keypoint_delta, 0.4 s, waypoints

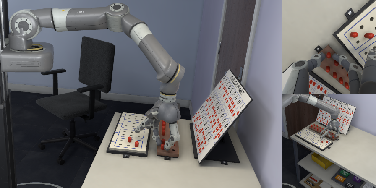R 124 558 1071, 0 100 0, -64 0 77, 22, tips 0 -24 175, 30 122 159, 0 21 178, -30 125 157. Camera 1426, 2 32 95, 100 -7 0

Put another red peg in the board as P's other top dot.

R500502500486499517514500484t500508501i500502498m500490500r500500500
